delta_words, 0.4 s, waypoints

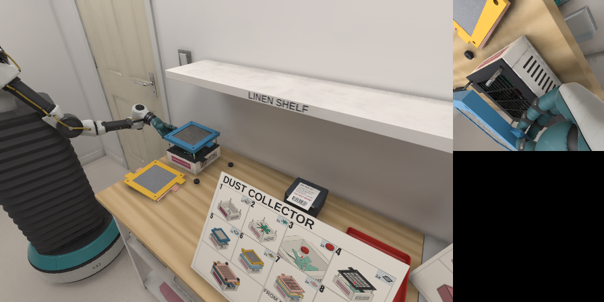R -255 515 967, 90 -27 -34, 22 96 -17, 2, tips 16 39 123, 23 57 124, 6 56 125, -10 43 56, -22 41 51. Base. Camera 647, -1 55 83, 100 1 0

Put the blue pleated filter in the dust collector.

R right 1 down 3 near 1 tipleft 1 close 2t500520491i499494498m500494498r500499500l500500500 B500500500
